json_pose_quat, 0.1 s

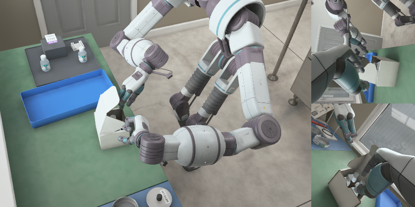R 591 170 171, 40 3 -92, 86 33 39, 15, tips 21 33 153, 23 83 155, 9 54 93. L 675 332 202, 44 -58 -68, 66 72 -19, 16, tips 21 -33 153, 23 -83 154, 9 -54 93. Base. Camera 1002 1073 1234, -36 -58 -73, -87 48 5
{"right": {"position": [0.591, 0.170, 0.171], "rotation": [0.160, 0.563, 0.801, 0.128], "gripper": 0.015, "thumb": [0.021, 0.033, 0.153], "index": [0.023, 0.083, 0.155], "middle": [0.009, 0.054, 0.093]}, "left": {"position": [0.675, 0.332, 0.202], "rotation": [0.332, 0.297, 0.867, -0.224], "gripper": 0.016, "thumb": [0.021, -0.033, 0.153], "index": [0.023, -0.083, 0.154], "middle": [0.009, -0.054, 0.093]}, "base": [0.000, 0.000, 0.000]}

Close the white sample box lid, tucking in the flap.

{"right": {"position": [0.589, 0.164, 0.179], "rotation": [0.194, 0.481, 0.845, 0.133]}, "left": {"gripper": 0.015, "thumb": [0.021, -0.032, 0.153], "index": [0.023, -0.083, 0.155], "middle": [0.009, -0.054, 0.092]}}
